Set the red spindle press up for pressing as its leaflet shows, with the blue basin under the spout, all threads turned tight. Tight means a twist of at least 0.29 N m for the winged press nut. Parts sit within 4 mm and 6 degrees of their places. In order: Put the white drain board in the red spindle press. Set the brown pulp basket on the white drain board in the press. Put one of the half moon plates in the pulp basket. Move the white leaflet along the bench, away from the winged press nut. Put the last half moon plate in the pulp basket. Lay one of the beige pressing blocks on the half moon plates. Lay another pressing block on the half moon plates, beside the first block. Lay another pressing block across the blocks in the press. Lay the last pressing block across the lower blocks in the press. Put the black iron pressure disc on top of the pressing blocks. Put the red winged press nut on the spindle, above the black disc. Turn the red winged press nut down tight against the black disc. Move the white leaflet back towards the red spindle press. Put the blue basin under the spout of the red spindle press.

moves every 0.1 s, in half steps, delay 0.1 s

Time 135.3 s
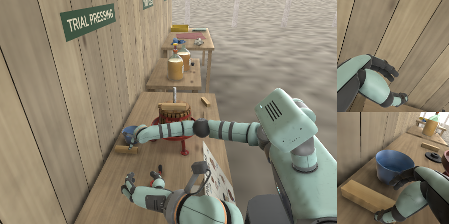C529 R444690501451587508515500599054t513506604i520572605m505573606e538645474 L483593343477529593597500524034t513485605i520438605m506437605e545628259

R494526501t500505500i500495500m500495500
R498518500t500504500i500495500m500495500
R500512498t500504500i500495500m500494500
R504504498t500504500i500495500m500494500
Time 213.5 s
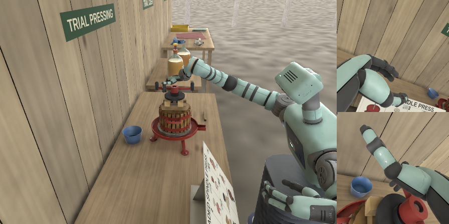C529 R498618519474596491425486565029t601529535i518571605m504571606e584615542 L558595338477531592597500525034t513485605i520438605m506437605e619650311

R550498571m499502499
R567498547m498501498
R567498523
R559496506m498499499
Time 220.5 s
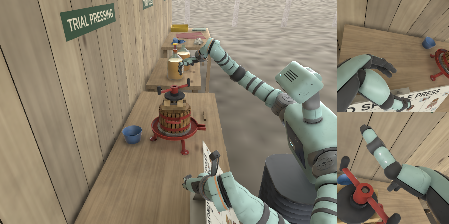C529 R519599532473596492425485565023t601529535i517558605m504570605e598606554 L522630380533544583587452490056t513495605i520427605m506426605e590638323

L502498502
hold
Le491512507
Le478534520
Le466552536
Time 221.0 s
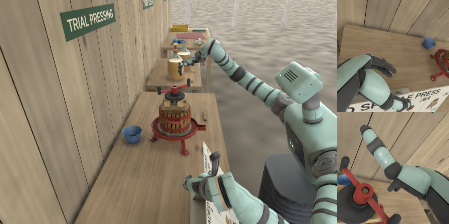C529 R519599532473596492425485565023t601529535i517558605m504570605e597606554 L522630380533544583587452490056t513495605i520427605m506426605e590639324

L504496502e460556544
Le457552551
Le458544555
Le462536556
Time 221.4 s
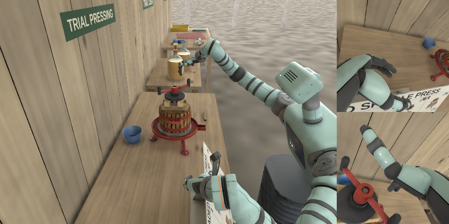C529 R519599532473596492425485565023t601529535i517558605m504570605e597606554 L523630380533544583587452491056t513495605i520427605m506426605e583650332

L502496502e472522541
Le486508520
hold
hold
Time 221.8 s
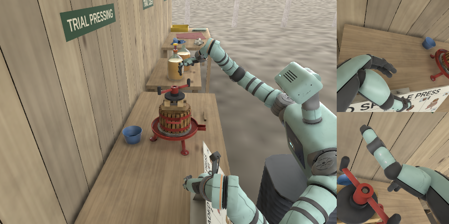C529 R519599532473596492425485565023t601529535i517558605m504570605e597606554 L522630380533544583587452491056t513495605i520427605m506426605e577656339

L504498500t500499500m500501500
L508506503t500495500i500504500m500505500
L515516506500498500500
L523528512500496498500t500495500i500505500m500505500e523530490
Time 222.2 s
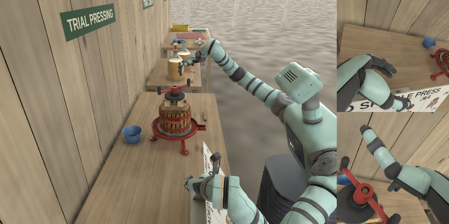C529 R519599532473596492425485565023t601529535i517558605m504570605e597606554 L523631381533544583587452491051t513492605i520428605m506429605e578656339

L526534513502494498500t500496500i500505500m500505500
L523530512t500496500i500505500m500505500
L519526510500500500500t500496500i500505500m500505500
L515518508t500496500i500505500m500505500
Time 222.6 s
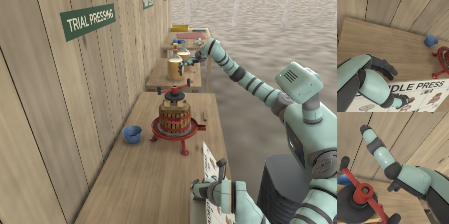C529 R519599532473596492425485565023t601529535i517558605m504570605e598606554 L528639383531543585587451493041t513488605i520434605m506435605e583664337

L511512507t500496500i500506500m500505500
L506504503t500496500i500506500m500505500
Lt500496500i500506500m500505500
Lt500496500i500506500m500505500
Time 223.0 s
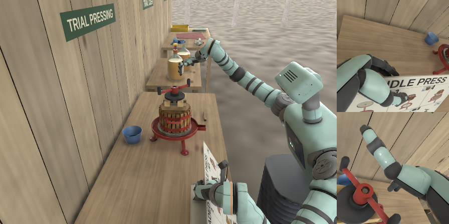C529 R519599532473596492425485565023t601529535i517558605m504570605e597606554 L529641384531544584587451493030t513483605i520441606m506440605e585667337

Lt500495500i500506500m500505500
Lt499495500i500506500m500505500
Lt499495500i500506500m500506500
Lt500495500i500506500m500506500
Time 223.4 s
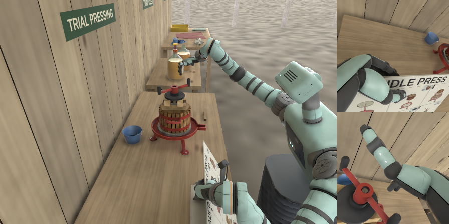C529 R519599532473596492425485565023t601529535i517558605m504570605e597606554 L529641384531544584587451493018t513478605i520448606m506446605e585666337

Lt500495500i500506500m500506500
Lt500495500i500506500m500506500
Lt500494500i500506500m500506500
Lt500494500m500506500
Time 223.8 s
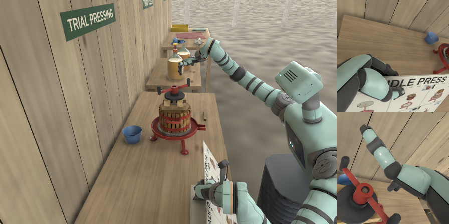C529 R519599532473596492425485565023t601529535i517558605m504570605e597606554 L529641384531544584587451493006t513472605i521454606m506454606e585666337

Lt500494499i499502499
Lt500494500m500501499
Lt501492497i498506498m499505497
Lt502481492i497512496m498511494
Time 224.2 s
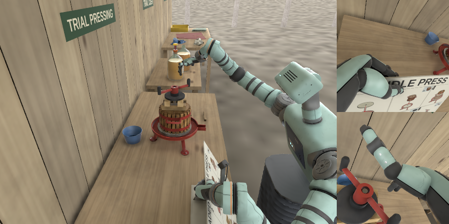C529 R519599532473596492425485565023t601529535i517558605m504570605e597606554 L529641384531544584587451493000t513469605i520456606m506456606e585666337

Lt504471484i495518492m498516490
Lt504469482i494519491m498517489
Lm500516490
L504498500i494517491
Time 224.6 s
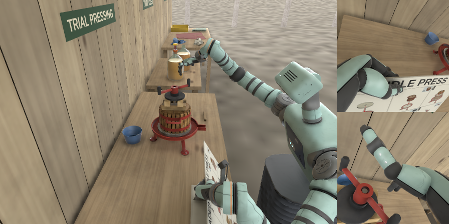C529 R519599532473596492425485565023t601529535i517558605m504570605e598606554 L530641384531544584587451493000t513467604i520458606m505458605e585667337

L510494499502500504500
L520490498503500508500
L534482498503498512500
L544478497504498518500e516522500
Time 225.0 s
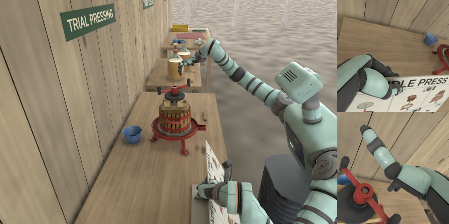C529 R519599532473596492425485565023t601529535i517558605m504570605e597606554 L532640384529545584589455493000t513467604i521458605m505458605e586667336

L552474497504500522500e516524502
L552470497504500522500e516518498
L544458497504500518500e507500493
L534448500503500512500e497482490
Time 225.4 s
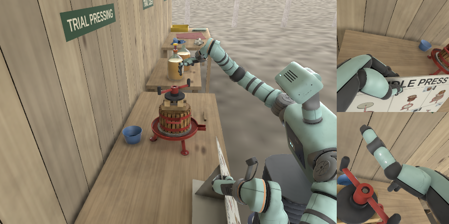C529 R519599532473596492425485565023t601529535i517558605m504570605e598606554 L542635383521548585595469493000t513467604i521458605m505458605e591671335

L521442512501500508500e485468494
L513446527e478464498
L513462551502498500500i494515493e473476511
L516480575502496500500e468492523
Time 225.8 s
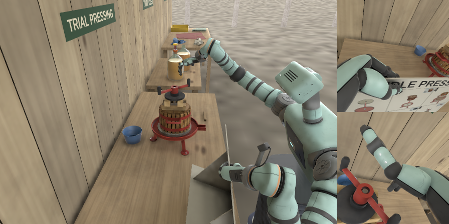C529 R519599532473596492425485565023t601529535i517558605m504570605e598606554 L546624387519549585596474494000t512467604i521459605m505457606e589665333

L515494589500494500500e465500534
L516500597500494500500e464502540
L518504597502496502500e464504544
L517508589502496502500e468506544
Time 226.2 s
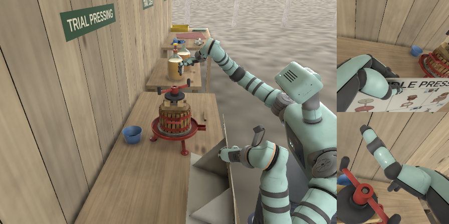C529 R519599532473596492425485565023t601529535i517558605m504570605e597606554 L549624407515549586596474498000t512468604i521459605m505457606e582663339

L513514569500496500500e476510539
L511518547500496500500e487518533
L506518523
L503514508
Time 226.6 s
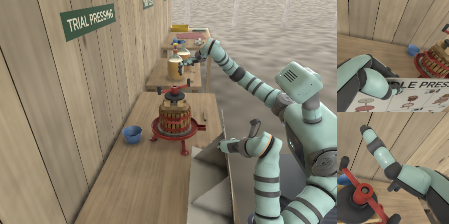C529 R519599532473596492425485565023t601529535i517558605m504570605e598606554 L551628421513549586597474500000t511468604i521460605m505457606e577664346

Lt506468482
hold
hold
hold
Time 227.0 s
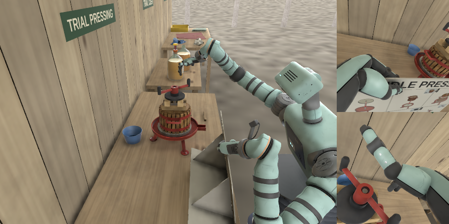C529 R519599532473596492425485565023t601529535i517558605m504570605e598606554 L551630421513548587597474500000t512468604i521460605m505457606e577667347

L504496498
hold
L502496498
L502496498
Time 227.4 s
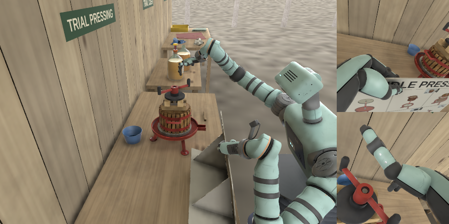C529 R519599532473596492425485565023t601529535i517558605m504570605e598606554 L551630421513548587597474500000t512468604i521460605m505457606e577666347

hold
hold
L500500500
L496506500
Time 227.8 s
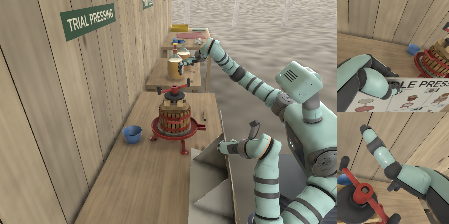C529 R519599532473596492425485565023t601529535i517558605m504570605e598606554 L551630421513548587597474500000t512468604i521459605m505457606e577667347

L490510501
L480510500
L470508499
L462506498e493520531
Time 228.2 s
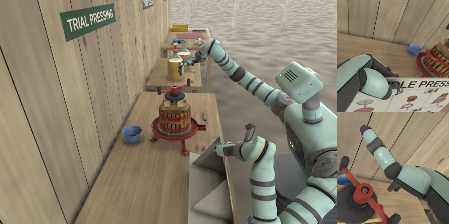C529 R519599532473596492425485565023t601529535i517558605m504570605e598606554 L547632421513549586597474500000t512468604i521459605m505458606e578669349

L458506498500500500500t507468482i494516492m498516489e492520535
L456508499502500498500e493514531
L446512500501500488500e491506527
L440516500502500480500e484496524
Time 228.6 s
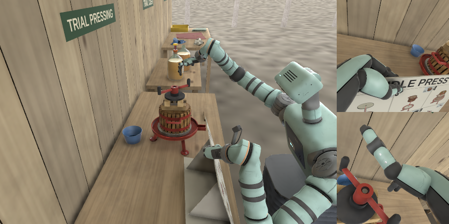C529 R519599532473596492425485565023t601529535i517558605m504570605e598606554 L537635421515549586596471500000t513468604i520458605m505458605e576672354

L441518498502500478500e484490520
L447518497500498478500e486488518
L462514498500498482500e488490515
L476510501501498488500
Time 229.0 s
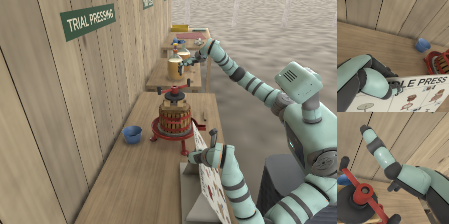C529 R519599532473596492425485565023t601529535i517558605m504570605e598606554 L524640421523545586590455500000t513468604i520458605m505458605e573670358

L490504501
hold
L502496498500500500500
hold
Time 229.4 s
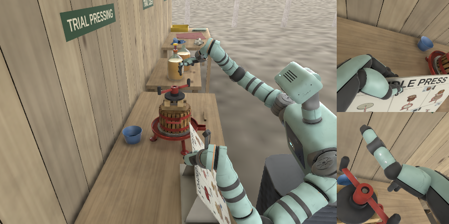C529 R519599532473596492425485565023t601529535i517558605m504570605e598606554 L522641421524544586588452500000t513468604i520458605m505458605e572669359

hold
Rt498493513i503514501m502501500 Lt504475488i496513494m499511493
R504494500t486482537 L504494500t501491497i499504498m500504498
Rt465477553 L504492500t500501500i500499500m500499500
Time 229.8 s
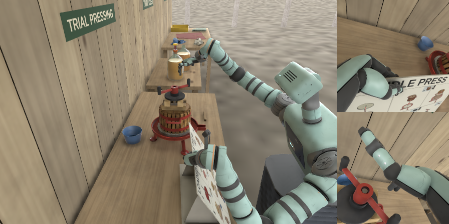C529 R519599532473596492425485565029t600526541i518564606m504571605e598606554 L522641421524544586588452500000t513468604i521458605m505458605e572669359

R502494500498500500500t440481554 L502492500t500501500m500499500
R499496508494502501500t423494537 L498490496t500502500i499499501m500498500
R496500521490504501500t444499519i500497500m500496500 L495486494i499498500m500498499
R494500537484506504500t466496505i500500499m500501500 L489472489t500505499i499494499m500494499
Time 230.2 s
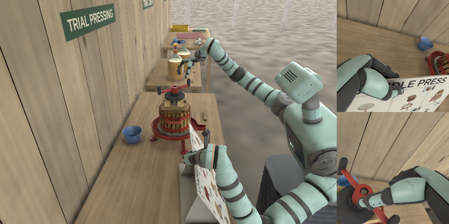C529 R518599533473596489426487566055t534503603i520572606m506571605e598606554 L521640421525544586588452500002t513470605i520455606m505455606e572668359

R489500549476510505500t488500500m500501500 L482458484t500510500i500486499m500488499
R486502558470512503500t496499500i500499500m500500499 L483452476500498504500t500514500i500479497m500484500e486464499
R488506560470512503500t499514501i500492500m500492499 L490452465499496508500m500487500e491472495
R492518557470512505500t500499499i500501500m500501500 L505458455497492514500t500506500i500492500e502486482
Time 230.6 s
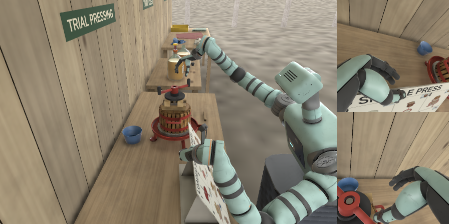C529 R515600544470591473431499573054t513503605i520570605m506570605e599608556 L518632416523545586589454501026t512481605i520441605m505443605e569661357

R497528553468512505500 L519468448498490520500e513502472
R503538550468512505500t500494498 L528474443499488524500i500502501e521514468
R507544546470512503500t500501499 L534478440497488526500e525520469
R507548544470512503500t500507500i500496500m500496499 L536480440497488526500e527522471
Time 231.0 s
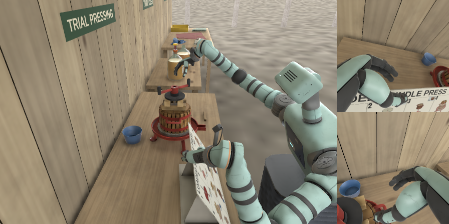C529 R514607555463582455438515577055t513504605i520571605m506571605e604613562 L521626405508549587594468509035t512484604i520437605m505438605e572660351

R507548544468514503500t501519499i499490500m500491499 L536480440497488526500e528522475
R507550546468514503500t500501500i500501500m500501500 L536482440497488524500e526524479
R507550544468512505500 L534482442497488524500
R506548542470510503500 L529484451496490523500
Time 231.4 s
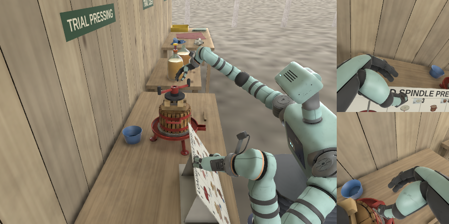C529 R515619565456568441445532577041t513514604i519567605m506568605e610620567 L528622392490551586597488519034t512484604i520437605m505438605e578665344

R506542538474510503500 L524486459498492516500
R505530528482508502500 L515492474499494510500
R506518515488506501500 L509496487501498506500
R505506506 L506496495
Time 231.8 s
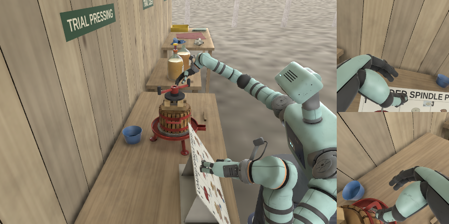C529 R515627572451556433449544574052t513508604i520572605m506572605e615625570 L532620384479550584597499525034t512484604i520437605m505438605e583668341

R502500502
R502496500500500500500
L502498498
B500499501
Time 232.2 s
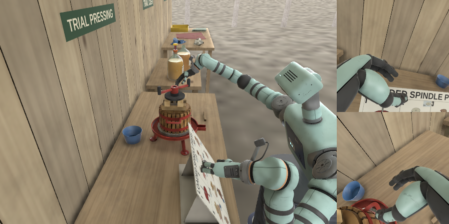C529 R515627573450555433450545574052t513507604i520572605m506572605e616625571 L532620384479550584597500524034t512484604i520437605m505438605e583669341

B502491509
B506477523
B511463537
B513454545
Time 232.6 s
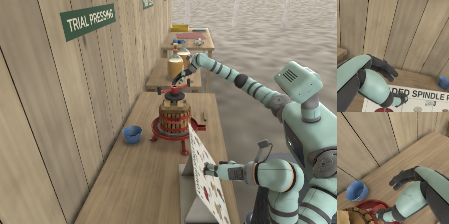C529 R509626570453555431446545572052t513507604i520572605m506572605e611625573 L534620382475549583596500529034t512484604i520437605m505438605e586669343

B514451547
B513455544
B510466534
B505481519
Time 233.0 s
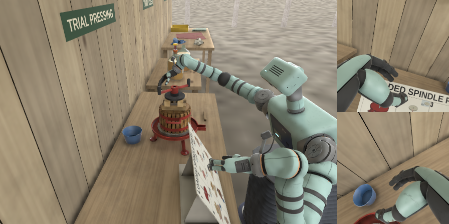C529 R487628570464554424437546563052t513507604i520572605m506572605e589625584 L538620387464550579591500542034t512484604i520437605m505438605e596669352

B502491510
B501485515
B501470529
B502456541
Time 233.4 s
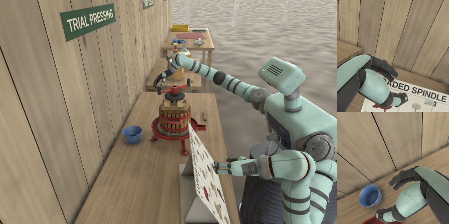C529 R481626564467555423434545560052t513507604i520572605m506572605e581625587 L542620384460549577589499546034t512484604i520437605m505438605e600669356

B504450547
B504451546
R502496492 B503459539
B502472527
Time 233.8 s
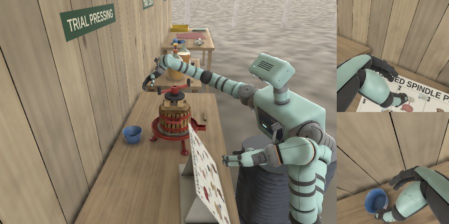C529 R464628562479554419427546550052t513507604i520572605m506572605e561625595 L549620392450550570581500558034t512484604i520437605m505438605e611669368

B501487513
B499489510
L506498495500500500500 B496478521
B494463536
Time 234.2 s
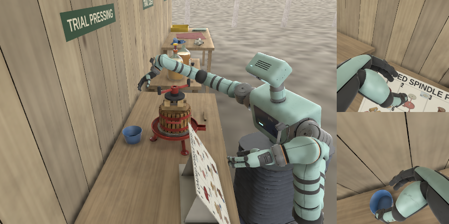C529 R460627556483555418424545547052t513507604i520572605m506572605e553625597 L553620391446549568578499562034t512484604i520437605m505438605e616669374

B494452545
R498504516 B494449547
B494454543
B495465534
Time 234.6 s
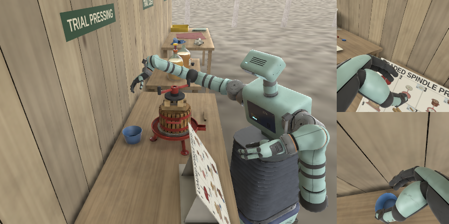C529 R449628552494554416419546536052t513507604i520572605m506572605e538625602 L564619401438551560569500572034t512484604i520437605m505438605e629669388

B497480519
hold
hold
hold
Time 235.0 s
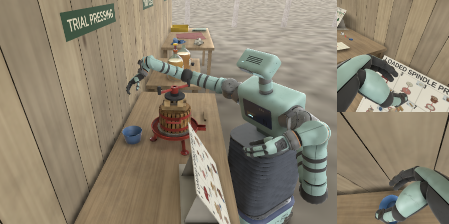C529 R446628548498555416417545532052t513507604i520572605m506572605e529625604 L568620403435550557566500575034t512484604i520437605m505438605e635669397

hold
hold
hold
hold
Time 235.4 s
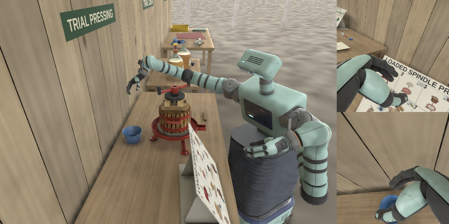C529 R446628548498555416417545532052t513507604i520572605m506572605e530625604 L567620403435550557566500575034t512484604i520437605m505438605e634669396

hold
hold
hold
R496512498
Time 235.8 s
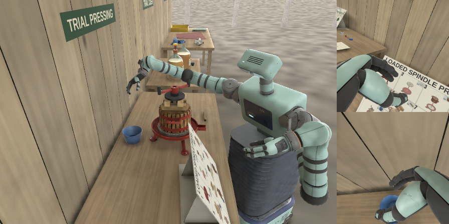C529 R446627548498555416417545532052t513507604i520572605m506572605e530625604 L568620403435550557566500575034t512484604i520437605m505438605e634669397

R488530493
R477554487
R467574482
R461586479
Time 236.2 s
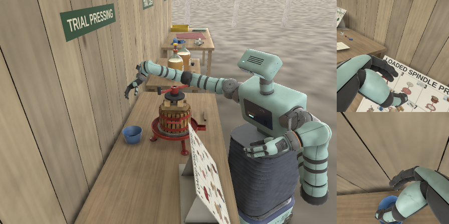C529 R442637546498555416417546532052t513507604i520572605m506572605e528628602 L568620403435550557566500575034t512484604i520437605m505438605e634669397

R461590479
R461592479
R466590479
R476586482
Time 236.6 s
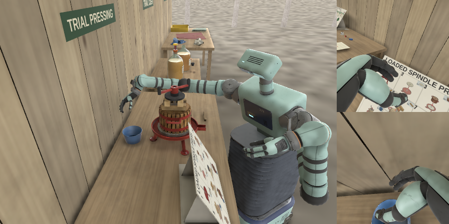C529 R433658541498555416417546531052t513507604i520572605m506572605e524638594 L568620403435550557566500575034t512484604i520437605m505438605e634669396

R484578487
R493556492
R500534496
R504514497
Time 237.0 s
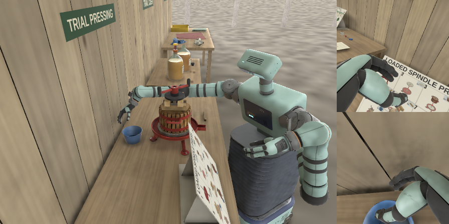C529 R429673539498555416417546532052t513507604i520572605m506572605e522645587 L567620403435550557566500575034t512484604i520437605m505438605e634669396

hold
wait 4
R504494500
R505494498
hold
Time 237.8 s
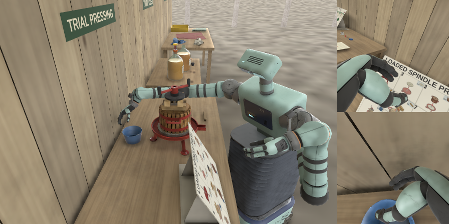C529 R429675538498555416417545532052t513507604i520572605m506572605e523646587 L568620403435550557566500575034t512484604i520437605m505438605e634669396

hold
hold
R504508500t500505500i500495500m500495500
R504520500
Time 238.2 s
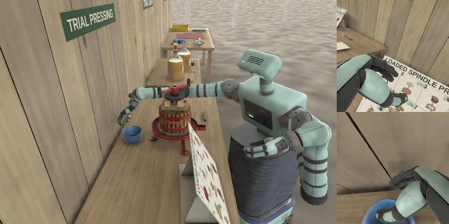C529 R429675538498555416417545532052t513507604i520572605m506572605e523646587 L568620403435550557566500575034t512484604i520437605m505438605e634669396

R503534499t500505500i500495500m500495500
R501546498t500504500i500495500m500495500
R502548496t500504500i500495500m500495500
R504542497t500504500i500495500m500495500
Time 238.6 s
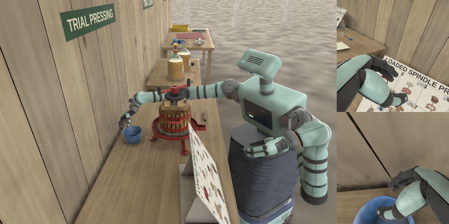C529 R429684538498555416417545532040t513513604i520565605m506565605e523650585 L568620403435550557566500575034t512484604i520437605m505438605e634669396

R504534497t500504500i500496500m500495500
R504528497t500504500i500496500m500495500
R504520497t500504500i500496500m500495500
R503512499t500504500i500496500m500495500
